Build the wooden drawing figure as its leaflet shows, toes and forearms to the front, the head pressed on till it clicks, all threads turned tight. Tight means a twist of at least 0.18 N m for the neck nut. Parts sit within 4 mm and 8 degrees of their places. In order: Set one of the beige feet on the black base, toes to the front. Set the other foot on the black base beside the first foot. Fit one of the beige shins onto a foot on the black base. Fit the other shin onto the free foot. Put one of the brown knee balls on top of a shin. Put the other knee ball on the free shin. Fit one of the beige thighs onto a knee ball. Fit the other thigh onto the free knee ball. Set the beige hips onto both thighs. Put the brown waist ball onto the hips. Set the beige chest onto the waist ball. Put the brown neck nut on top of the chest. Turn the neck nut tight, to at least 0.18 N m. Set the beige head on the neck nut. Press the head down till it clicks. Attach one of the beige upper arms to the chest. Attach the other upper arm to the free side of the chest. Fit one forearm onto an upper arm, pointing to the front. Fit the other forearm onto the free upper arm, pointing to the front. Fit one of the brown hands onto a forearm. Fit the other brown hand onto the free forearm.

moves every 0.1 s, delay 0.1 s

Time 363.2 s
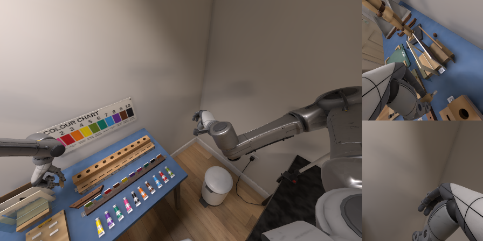C542 R518617371466585540509460591042t514521634i526579635m507580635r489544571e616556324 L354660320537593502570471565003t516462634i517435635m507452567r489453560e360540275 E487542

L515464500506514486500t501485495
L515464499506514487500t501485495
L515464499506514487500t500485495i503516494
L515465499506514487500t500485495
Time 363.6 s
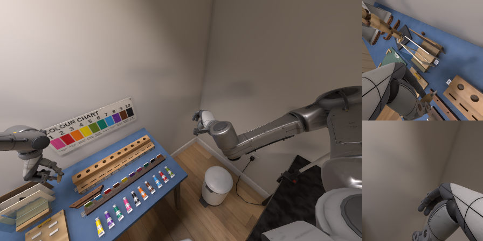C542 R518616371466585540509460591042t514521634i526579635m507580635r489544571e617556324 L361645320553585500575453547003t516462634i517435635m507452567r489453560e356530264 E487542

L515465500505514487500t500485495
L515464501506514487500t500485495
L516465500506514487500t500485495
L516465500506514487500t500485495e498490487
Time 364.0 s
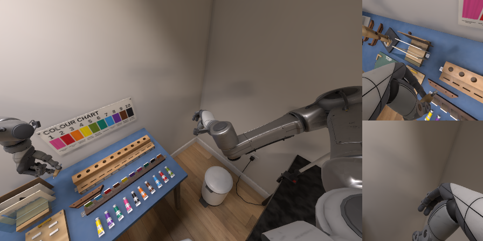C542 R518616371466585540509460591042t514521634i526579635m507580635r489544571e617556324 L366633321566575496573438530003t516463634i517435635m507452567r489453560e354526257 E487542

L516465500505515487500t500485495
L516465501506514486500t500485495
L516465501506514486500t500485495
L516466500506514487500t500485495
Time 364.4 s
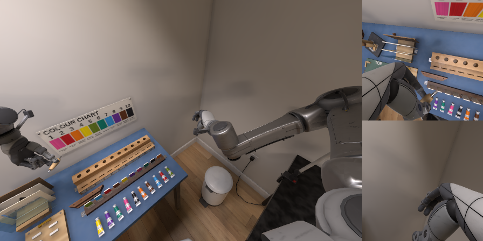C542 R518616371466585540509460591042t514521634i526579635m507580635r489544571e616556324 L374616321578561486562422507003t516463634i517435635m507452567r489453560e352522249 E487542

L515468500505513488500t500485495
L513473500504511490500t500485495
L510479500503508492500t500485495
L505488500502504495500t500485495
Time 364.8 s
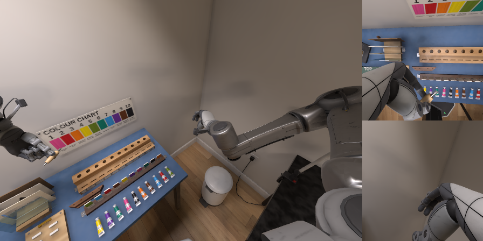C542 R518616371467585540509460591042t514521634i526579635m507580635r489544571e616556324 L379605321583551477551414493003t516463634i517435635m507452567r489453560e352521247 E487542

Lt500485495
Lt500485495
Lt500485495
Lt500485495
Lt500485495
L502500498t500485495
Lt500485495
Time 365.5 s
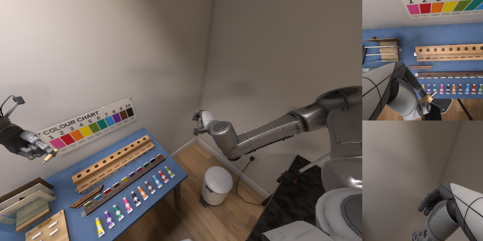C542 R518616371467585540509460591042t514521634i526579635m507580635r489544571e616556324 L380604321583550476549413492003t516463634i517435635m507452567r489453560e352521247 E487542

Lt500485495
Lt500485495
Lt500485495
Lt500485495
Lt500485495 B500503502
Lt500485495 B500510508
Lt500485495 B501520517
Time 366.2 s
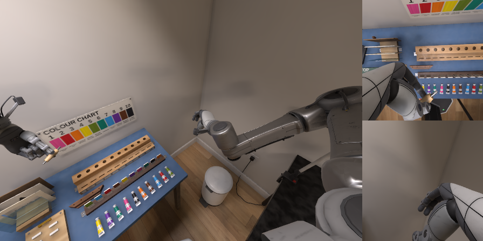C542 R518616371466585540509460591042t514521634i526579635m507580635r489544571e615556324 L380604321583550476550413492003t516463634i517435635m507452567r489453560e350521246 E487542

Lt500485495 B501531527
Lt500485495 B501542536
Lt500485495 B501551543
Lt500485495 B501558549
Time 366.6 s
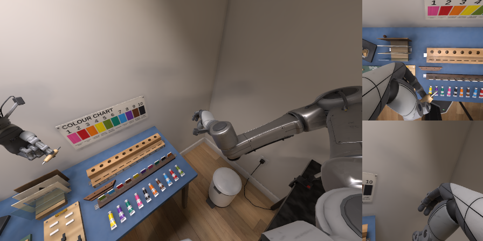C542 R517617371466585540509461591042t514521634i526579635m507580635r489544571e614556324 L379604320583550476550414492003t516463634i517435635m507452567r489453560e350521246 E487542

Lt500485495 B500563554
Lt500485495 B499566557
Lt500485495 B499567558
Lt500485495 B500567558
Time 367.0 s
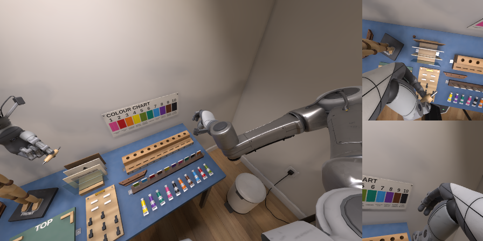C542 R519616371466585540509461591042t514521634i526579635m507580635r489544571e611556325 L380604320583550476549413492003t516463634i517435635m507452567r489453560e348521242 E487542

Lt500485495 B500565556
Lt500485495 B500561552
Lt500485495 B500555547
Lt500485495 B501547540
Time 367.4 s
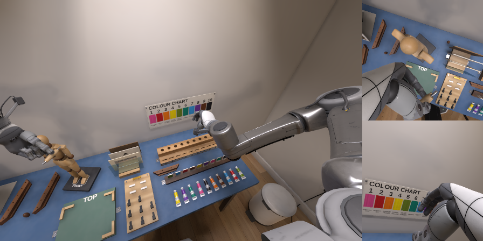C542 R519616371467585540509460591042t514521634i526579635m507580635r489544571e618556324 L380604321584549476549413492003t516463634i517435635m507452567r489453560e353521246 E487542

L504497499500501501500t500485495 B501537532
Lt500485495 B501527523
Lt500485495 B500516515
Lt500485495
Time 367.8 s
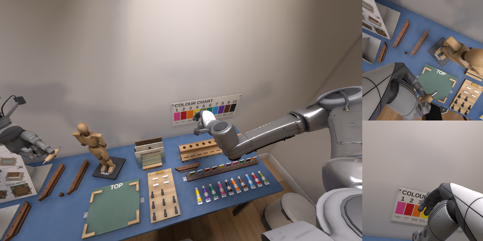C542 R520616372467585540509460591042t514521634i526579635m507580635r489544571e619556324 L381604321583550476549413491003t516463634i517435635m507452567r489453560e354521247 E487542

Lt500485495
Lt500485495
Lt500485495
Lt500485495
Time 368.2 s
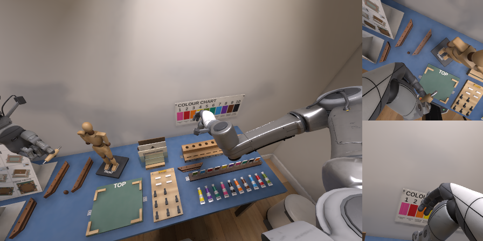C542 R518616371466585540510460591042t514521634i526579635m507580635r489544571e616556324 L380604321583550476550414492003t516463634i517435635m507452567r489453560e351521247 E487542

Lt500485495
Lt500485495
Lt500485495
Lt499485495
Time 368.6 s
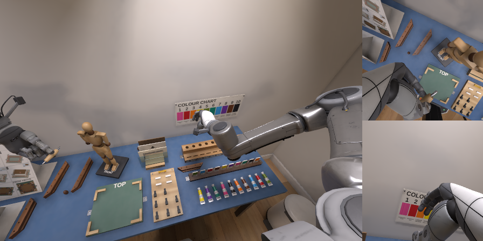C542 R519616371467585540509460591042t514521634i526579635m507580635r489544571e617556324 L380604321583550476549414492003t516463634i517435635m507452567r489453560e352521247 E487542

Lt499485495
Lt499485495
L499507504t499485495
L497517510t499485495
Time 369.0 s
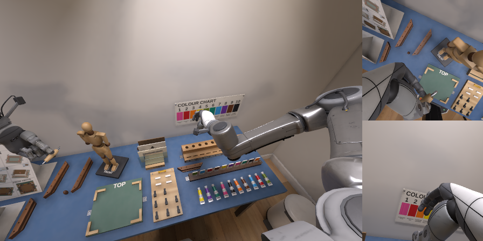C542 R518616371466585540509460591042t514521634i526579635m507580635r489544571e616556324 L380604321583550476550414492003t516463634i517435635m507452567r489453560e352521247 E487542

L495528517t499485495
L494536523t499485495
L494540526t499485495
L493542526t499485495
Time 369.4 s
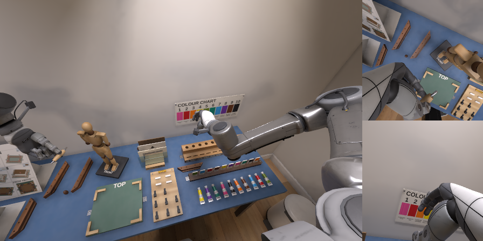C542 R518616371467585540509460591042t514521634i526579635m507580635r489544571e616556324 L377617329583550475549413492003t516463634i517435635m507452567r489453560e354530260 E487542

L493541525t499485495e513529537
L493540524t499485495e515531537
L496530523501499501500t499485495
L499520521t499485495
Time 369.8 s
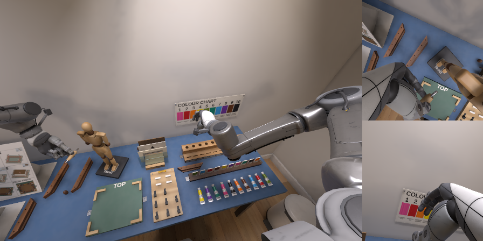C542 R519616371467585540509460591042t514521634i526579635m507580635r489544571e617556324 L374633339583549475549413492003t516463634i517435635m507452567r489453560e359542274 E487542

L501509521t499485495
L502503519t499485495
L502499513t499485495
Lt499485495
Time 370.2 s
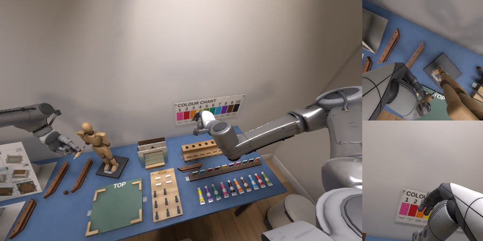C542 R519616371467585540509460591042t514521634i526579635m507580635r489544571e617556324 L374638347583550476549413492003t516463634i517435635m507452567r489453560e363546279 E487542

Lt499485495
Lt499485495
Lt499485495
L501499499t499485495
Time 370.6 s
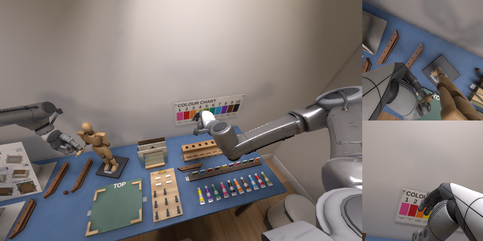C542 R519616371467585540509460591042t514521634i526579635m507580635r489544571e617556324 L374637349583550476550414492003t516463634i517435635m507452567r489453560e363547281 E487542

L502499499500499500500t499485495
L503499498501498500500t499485495
L503499498502497500500t499485495
L503499499t499485495
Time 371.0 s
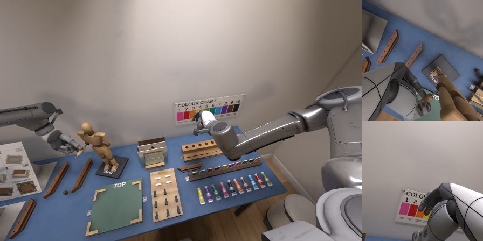C542 R518617371466585540509460591042t514521634i526579635m507580635r489544571e616556324 L375638348584550478550414492003t516463634i517435635m507452567r489453560e362546279 E487542

L501499501501498500500t499485495
L501499503t499485495
L501499504t499485495
L502499504t499485495
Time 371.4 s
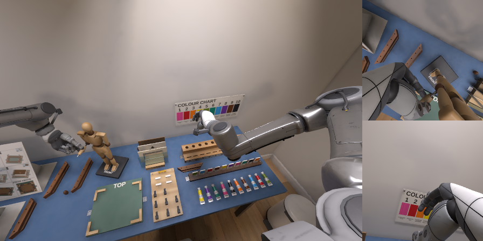C542 R518616371467585540509460591042t514521634i526579635m507580635r489544571e617556324 L375638350584550480550414492003t516463634i517435635m507452567r489453560e363546280 E487542

L502499503t499485495
Lt499485495
Lt499485495
Lt499485495
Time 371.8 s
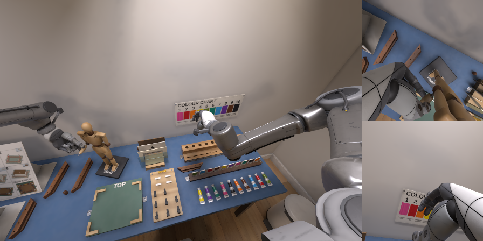C542 R518616371466585540509460591042t514521634i526579635m507580635r489544571e616556324 L376638351584550480550414492003t516463634i517435635m507452567r489453560e364547281 E487542

Lt499485495
Lt499485495
Lt499485495
L501498502t499485495
L501498505t499485495
L502499506t499485495
L502499506t499485495
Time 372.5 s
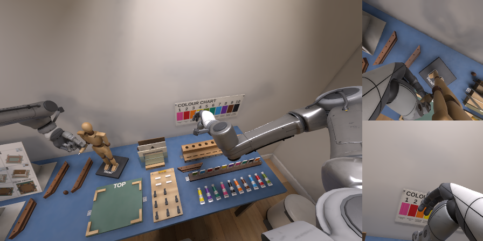C542 R519616371467585540509460591042t514521634i526579635m507580635r489544571e617556324 L375637353584550480550414492003t516463634i517435635m507452567r489453560e364547282 E487542

Lt499485495
L501499501t499485495
Lt499485495
Lt499485495
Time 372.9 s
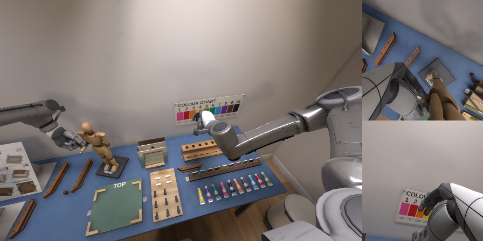C542 R518616371466585540509460591042t514521634i526579635m507580635r489544571e616556324 L376638354584550480550414492003t516463634i517435635m507452567r489453560e366548283 E487542

Lt499485495
Lt499485495
Lt499491498i501510497
L500498499t500498500i500502500
L499498499t500500499i500499500
L498497499t500500499
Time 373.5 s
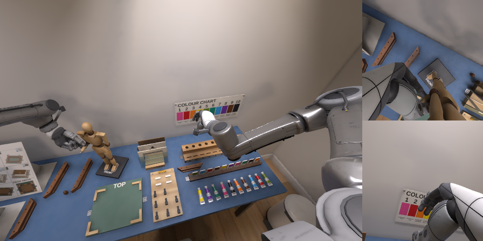C542 R518616371467585540509460591042t514521634i526579635m507580635r489544571e617556324 L375637354584550480550414492005t516464634i517434635m507452567r489453560e366549284 E487542

L495495500t500501499i500499499
L488491501t500501500
L483488501501502500500t499505500i500496500m500500502r500501502
L480485499502504500500t499506501i499495501r500502505e506502508
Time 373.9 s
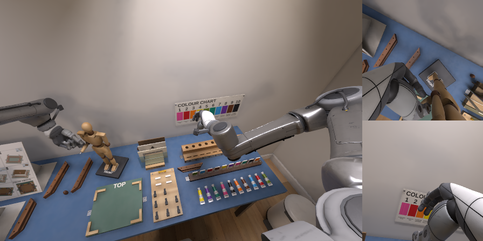C542 R518616371466585540509460591042t514521634i526579635m507580635r489544571e616556324 L372635355584550480550414492006t516465633i517433634m507452568r489453560e366549284 E487542

L483485495504508499500m500501507r500501506
L492489489507512499500i499497500r500501506
L500493483509515499500i500499500r500501505
L504494480510516499500t500501500m500500502r500502504
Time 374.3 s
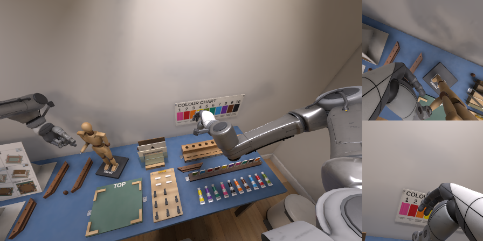C542 R518617371466585540509460591042t514521634i526579635m507580635r489544571e617556324 L366631352582551473547414479014t515470634i516428635m507453574r489455567e364547280 E487542

L504494479510517499500m499500502r500501503
L504495479510517499500m499500502
L504495480510517499500m500500502r500500501
L504495481509517499500m500500502e492495485
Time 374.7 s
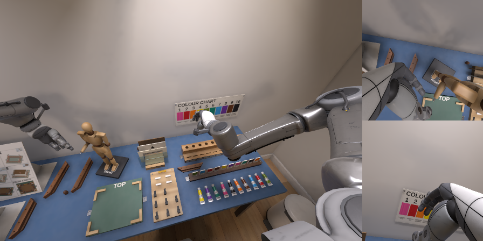C542 R519616371466585540509460591042t514521634i526579635m507580635r489544571e617556324 L367629344574555462538418457015t515471634i517427635m507453576r489456571e358543271 E487542

L504494481509517499500m500500502e493494485
L504494480510517499500m500500502e492494483
L504494480510516498500m500500503e492496482
L504495479509516498500e493497484
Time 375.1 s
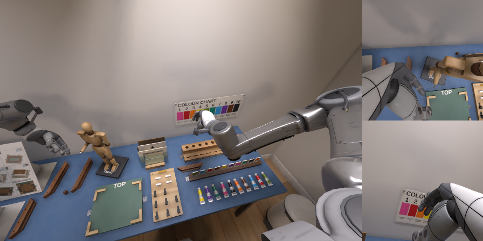C542 R518616371466585540509460591042t514521634i526579635m507580635r489544571e617556324 L368628336564560453525425438015t515471634i517427635m507453579r489456571e354540263 E487542

L504495480509517499500
L504494480510517499500
L505494480510517499500
L505494479509517498500
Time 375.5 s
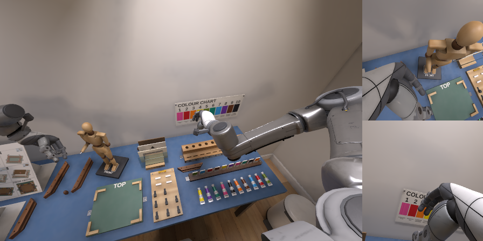C542 R518617371467585540509460591042t514521634i526579635m507580635r489544571e617556324 L369626329555565448509433426015t515471634i517427635m507453580r489456571e351538257 E487542

L505494480509517498500
L504495479509516499500
L505495479510516499500
L505494479510517499500
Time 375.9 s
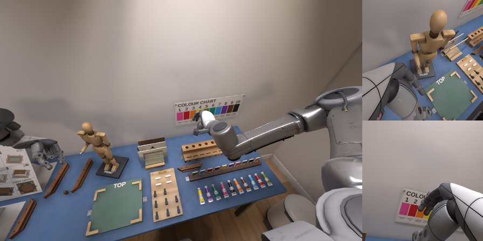C542 R518617371466585540509460591042t514521634i526579635m507580635r489544571e617556324 L370625321543572445489444418015t515471634i517427635m507453580r489456571e349537248 E487542

L504494479509517499500
L504494479509517498500
L504495479509517498500
L505494479509517499500
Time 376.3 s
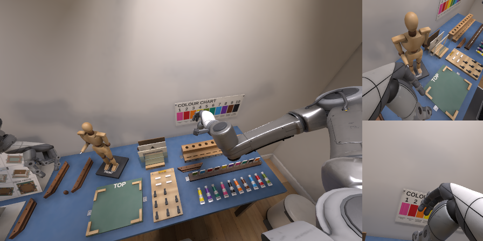C542 R518617371467585540509460591042t514521634i526579635m507580635r489544571e617556324 L371623312529580447466457416015t515471634i517427635m507453580r489456571e347535238 E487542

L505495479509516499500
L505494479509516498500
L504495480508515498500
L503496484507512499500
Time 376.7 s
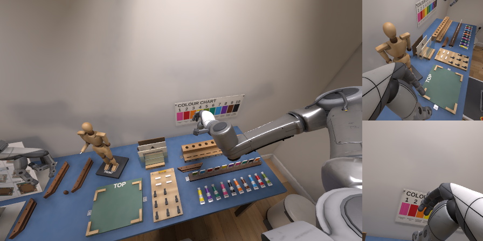C542 R518617371466585540509460591042t514521634i526579635m507580635r489544571e616556324 L372622304519586452446469422015t515471634i517427635m507453580r489456571e347532230 E487542

L502497490505508500500
L502498495502504500500
L501499498
hold
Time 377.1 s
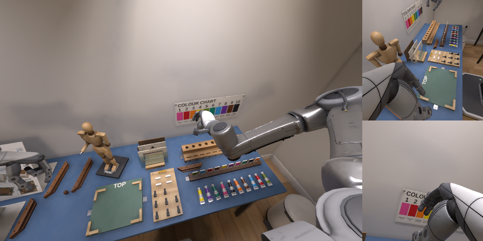C542 R518617372467585540509460591042t514521634i526579635m507580635r489544571e616556325 L372621301515589456438473426015t515471634i517427635m507453580r489456571e347532228 E487542

hold
B500501500
B499504498
B496509495
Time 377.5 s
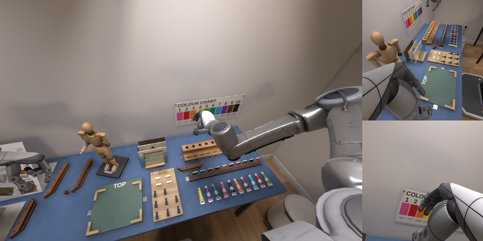C542 R518617371466585540509460591042t514521634i526579635m507580635r489544571e616556324 L372621301515588456438473426015t515471634i517427635m507453580r489456571e346532227 E487542

B494515492
B492521490
B490527487
B488532483
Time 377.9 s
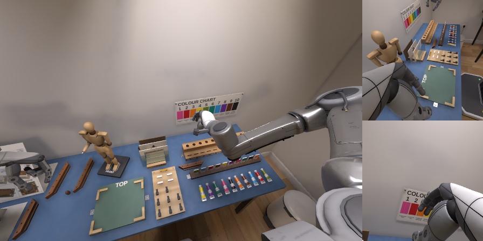C542 R518617371466585540509460591042t514521634i526579635m507580635r489544571e616556325 L372621300514588456438473426015t515471634i517427635m507453580r489456571e347531227 E487542

B487537481
B485542479
B483547476
B482551473
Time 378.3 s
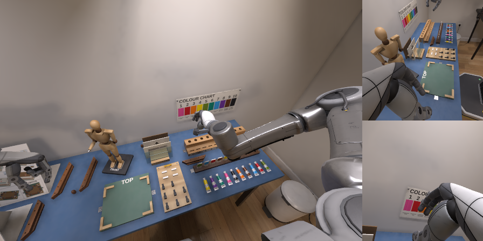C542 R518617371466585540509461591042t514521634i526579635m507580635r489544571e616556324 L372621301515588456438473426015t515471634i517427635m507453580r489456571e346532227 E487542

B480555472
B479559470
B478562468
B477565466
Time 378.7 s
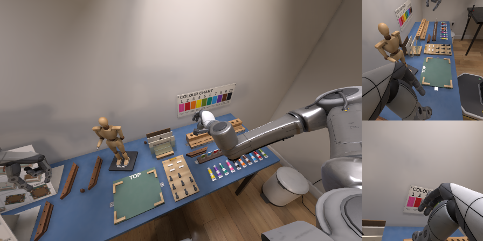C542 R518617372466585540509460591042t514521634i526579635m507580635r489544571e616556325 L372621301515588456438473426015t515471634i517427635m507453580r489456571e346532228 E487542

B476568465
B476570464
B475572464
B474573463
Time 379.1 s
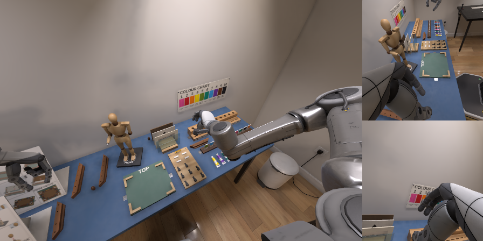C542 R518617372466585540509460591042t514521634i526579635m507580635r489544571e618556328 L372621301515588456438473426015t515471634i517427635m507453580r489456571e349532228 E487542

B474574462
L501499499 B475574462
B475574462
B475573463
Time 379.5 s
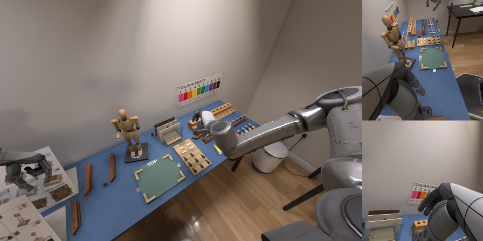C542 R518617372466585540509460591042t514521634i526579635m507580635r489544571e618556329 L372621301515588456438473426015t515471634i517427635m507453580r489456571e350532228 E487542

B474573463
B475571464
B476570464
B477568465
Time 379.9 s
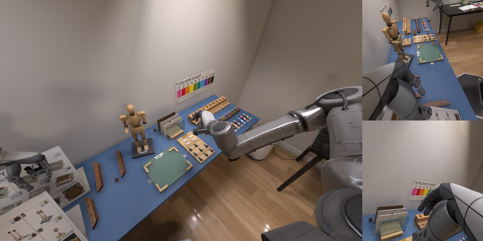C542 R518616372467585540509460591042t514521634i526579635m507580635r489544571e616556325 L372621301515588456438473426015t515471634i517427635m507453580r489456571e347532228 E487542

B477564467
B478560469
B480557471
B481554473
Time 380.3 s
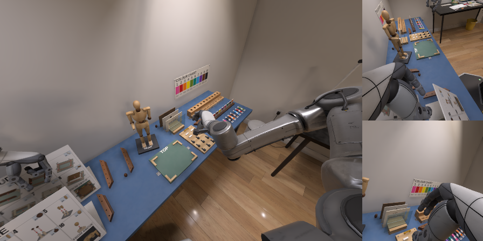C542 R519617372467585540509460591042t514521634i526579635m507580635r489544571e618556328 L372621301515588456438473426015t515471634i517427635m507453580r489456571e350532228 E487542

B482549475
B484544477
B486540479
B488535482
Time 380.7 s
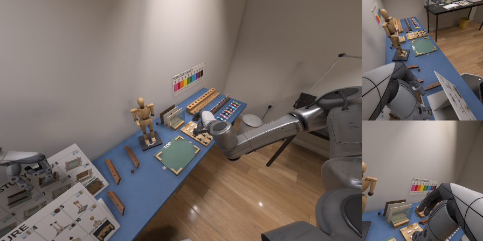C542 R519617372467585540509460591042t514521634i526579635m507580635r489544571e617556325 L372621301515588456438473426015t515471634i517427635m507453580r489456571e347532228 E487542

B489529485
B491523488
B493518490
B495513493
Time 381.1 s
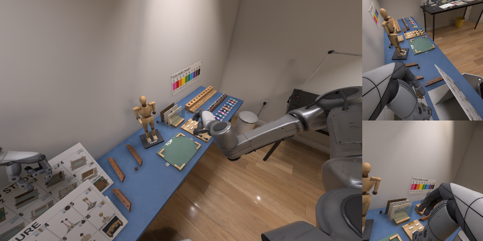C542 R519617372467585540509460591042t514521634i526579635m507580635r489544571e617556325 L373621301515588456438473426015t515471634i517427635m507453580r489456571e347532228 E487542

B497507497
hold
hold
hold
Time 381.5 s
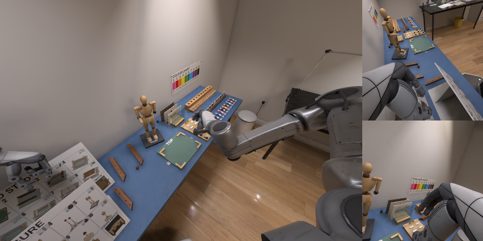C542 R519617372467585540509460591042t514521634i526579635m507580635r489544571e617556325 L372621301515588456438473426015t515471634i517427635m507453580r489456571e347532228 E487542

hold
hold
hold
hold
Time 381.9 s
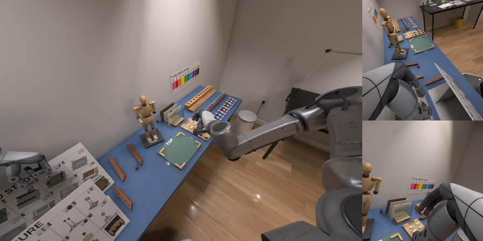C542 R518617371467585540509460591042t514521634i526579635m507580635r489544571e617556325 L372621301515588456438473426015t515471634i517427635m507453580r489456571e347532228 E487542

hold
hold
E507500
E527500
E558500
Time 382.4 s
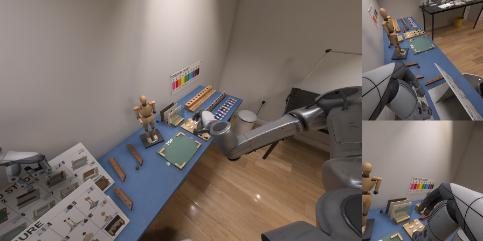C542 R519617371467585540510460591042t514521634i526579635m507580635r489544571e617556324 L372621301515588456438473426015t515471634i517427635m507453580r489456571e347532228 E487542

E593500
E623500
E645500
E655500
